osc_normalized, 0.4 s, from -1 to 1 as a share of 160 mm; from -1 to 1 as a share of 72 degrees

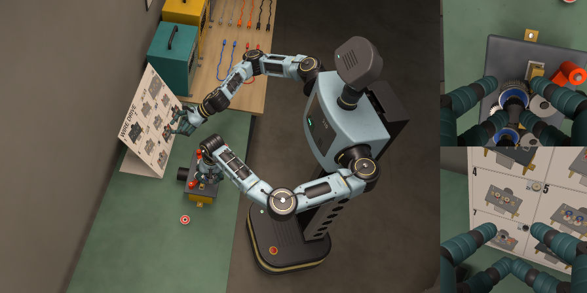R 610 -203 194, 76 -1 -64, -1 -100 0, 31, tips 19 -23 131, 19 24 131, -19 4 124, -19 -8 127. L 513 15 140, 1 -2 -100, 98 -19 1, 30, tips 19 23 131, 19 -23 131, -19 -12 128, -19 13 128. Base. Camera 681 701 1349, -16 -56 -82, -98 20 6

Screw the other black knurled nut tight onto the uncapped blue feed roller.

[0.002, 0.001, -0.001, 0.000, 0.000, 0.000, 0.46, 0.000, 0.000, 0.000, 0.000, 0.000, 0.000, 0.000, 0.000, 0.000, 0.000, 0.000, 0.000, 0.028, -0.018, -0.002, 0.001, 0.001, -0.232, 0.46, 0.000, 0.000, 0.000, 0.000, 0.000, 0.000, 0.000, 0.000, 0.000, 0.000, 0.000, 0.000, 0.000, 0.000, 0.000]
